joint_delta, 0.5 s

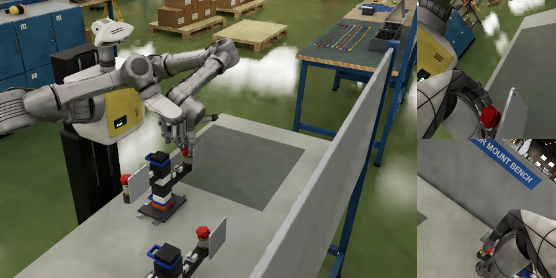R joints 106 88 -75 128 88 -79 66, 564 -279 357, 0 0 -100, 100 0 0, 11, tips 15 32 134, 17 70 135, 7 47 80, -11 44 71. L joints 109 28 -85 105 138 -93 -121, 442 -25 155, 5 -3 -100, 83 -55 6, 45, tips 14 -20 134, 26 -81 135, 7 -81 135, -11 -45 68. Torso joints 618. Base. Camera 1157 -1096 940, -44 75 -50, 86 51 1

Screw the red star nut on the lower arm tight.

R500500500500500500500499t500500500i500499500m500499500r500500500 L492514498485531528568499t500499500i500501500r500502504 B500500500
